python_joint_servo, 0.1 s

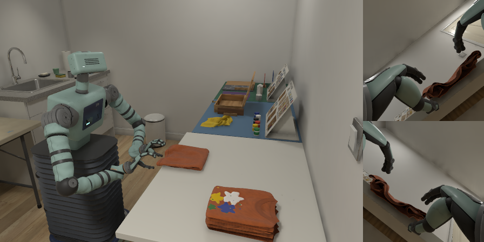R joints 34 37 -68 107 -66 -85 139, 493 -73 4, 96 21 -20, 21 0 98, 57, tips 13 5 104, 18 74 105, 3 74 105. L joints 35 35 -68 105 -66 -84 138, 493 60 4, 96 -21 -20, -20 0 -98, 56, tips 13 -5 105, 18 -74 105, 4 -74 105. Torso joints 157. Base. Camera 982 -1222 690, -26 90 -35, 96 27 -3
right.servo_j([0.600, 0.647, -1.193, 1.860, -1.146, -1.477, 2.431])
right.gripper.move(0.057)
right.move_thumb(0.013, 0.005, 0.104)
right.move_index(0.018, 0.074, 0.105)
right.move_middle(0.003, 0.074, 0.105)
left.servo_j([0.607, 0.612, -1.195, 1.841, -1.153, -1.469, 2.415])
left.gripper.move(0.056)
left.move_thumb(0.013, -0.005, 0.105)
left.move_index(0.018, -0.074, 0.105)
left.move_middle(0.004, -0.074, 0.105)
torso.move(0.157)
base.move(0.000, 0.000, 0.000)

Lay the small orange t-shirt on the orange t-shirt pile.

right.servo_j([0.616, 0.651, -1.190, 1.840, -1.150, -1.457, 2.449])
right.gripper.move(0.058)
right.move_middle(0.003, 0.075, 0.105)
left.servo_j([0.622, 0.610, -1.190, 1.825, -1.150, -1.451, 2.423])
left.gripper.move(0.057)
left.move_thumb(0.013, -0.005, 0.104)
